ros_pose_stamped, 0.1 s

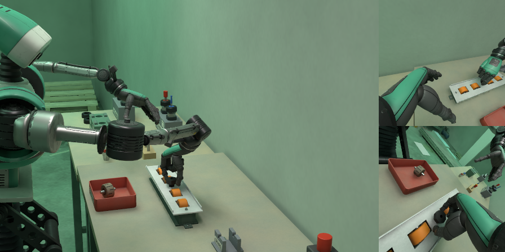R 504 -27 73, 0 0 -100, -45 89 0, 26, tips 15 18 124, 15 76 125, 6 43 74, -10 40 66, -21 39 60. L 458 254 192, 0 -64 -77, -100 2 -2, 96, tips 15 12 123, 21 -105 124, 4 -106 126, -13 -107 122, -27 -101 104. Base. Camera 89 -1733 796, 25 92 -30, 96 -26 1
right_pose: {position: {x: 0.5036, y: -0.0270, z: 0.0727}, orientation: {x: 0.233, y: -0.972, z: 0.000, w: 0.001}}
right_gripper: {position: 0.0264}
right_thumb: {thumb_x: 0.0152, thumb_y: 0.0180, thumb_z: 0.1245}
right_index: {index_x: 0.0148, index_y: 0.0755, index_z: 0.1253}
right_middle: {middle_x: 0.0063, middle_y: 0.0433, middle_z: 0.0738}
right_ring: {ring_x: -0.0101, ring_y: 0.0402, ring_z: 0.0656}
right_little: {little_x: -0.0211, little_y: 0.0392, little_z: 0.0596}
left_pose: {position: {x: 0.4579, y: 0.2540, z: 0.1920}, orientation: {x: 0.656, y: -0.674, z: 0.242, w: 0.237}}
left_gripper: {position: 0.0960}
left_thumb: {thumb_x: 0.0150, thumb_y: 0.0123, thumb_z: 0.1230}
left_index: {index_x: 0.0210, index_y: -0.1050, index_z: 0.1245}
left_middle: {middle_x: 0.0038, middle_y: -0.1058, middle_z: 0.1258}
left_ring: {ring_x: -0.0128, ring_y: -0.1071, ring_z: 0.1218}
left_little: {little_x: -0.0273, little_y: -0.1010, little_z: 0.1040}
base: {forward: 0.0000, left: 0.0000, turn_left: 0.000}

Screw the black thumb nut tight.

right_pose: {position: {x: 0.5025, y: -0.0263, z: 0.0731}, orientation: {x: 0.462, y: -0.887, z: 0.001, w: -0.001}}
right_gripper: {position: 0.0263}
right_thumb: {thumb_x: 0.0151, thumb_y: 0.0181, thumb_z: 0.1245}
right_index: {index_x: 0.0147, index_y: 0.0754, index_z: 0.1253}
right_middle: {middle_x: 0.0063, middle_y: 0.0436, middle_z: 0.0733}
right_ring: {ring_x: -0.0102, ring_y: 0.0402, ring_z: 0.0655}
right_little: {little_x: -0.0212, little_y: 0.0392, little_z: 0.0593}
left_pose: {position: {x: 0.4579, y: 0.2545, z: 0.1919}, orientation: {x: 0.656, y: -0.674, z: 0.243, w: 0.238}}
left_thumb: {thumb_x: 0.0152, thumb_y: 0.0123, thumb_z: 0.1230}
left_index: {index_x: 0.0209, index_y: -0.1052, index_z: 0.1244}
left_middle: {middle_x: 0.0038, middle_y: -0.1060, middle_z: 0.1257}
left_ring: {ring_x: -0.0127, ring_y: -0.1073, ring_z: 0.1218}
left_little: {little_x: -0.0278, little_y: -0.1042, little_z: 0.1027}
